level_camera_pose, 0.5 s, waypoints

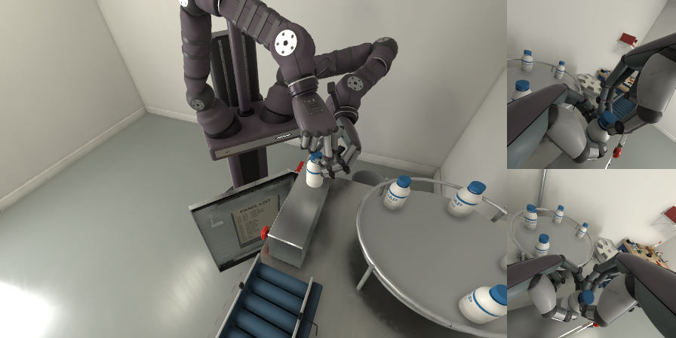R 121 379 431, 1 100 1, 37 1 -93, 18, tips 15 24 140, 25 55 141, 6 58 140, -9 36 58, -23 35 52. L 130 420 428, -73 50 -46, -53 0 85, 36, tips 15 -9 140, 24 -60 141, 6 -61 141, -9 -37 58, -23 -36 52. Camera 1574, -7 69 72, 100 10 0
R530595358501600501537501407018t500500500i500500500m500500500r500500500l500500500 L532605357427550454447500585036t500500500i500500500m500500500r500500500l500500500

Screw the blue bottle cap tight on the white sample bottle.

R530595358500600500451500413003t504530490i495484493m499485493 L533605357427550453446500584021t503466493i497518493m499515493
